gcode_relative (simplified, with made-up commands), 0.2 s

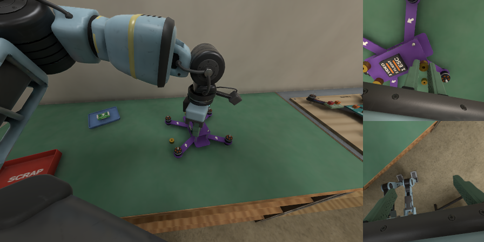R 366 -339 206, 0 0 -100, 0 -100 0, 110. L 491 67 77, 0 0 -100, -100 3 0, 17. Base. Head 19 44. Camera 219 27 376, 68 24 -69, 33 -95 0

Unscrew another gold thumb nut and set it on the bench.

T2 G91 G1 X-0.3 Y0.1 Z0.1 A0.0 B0.2 C0.2 S31.9
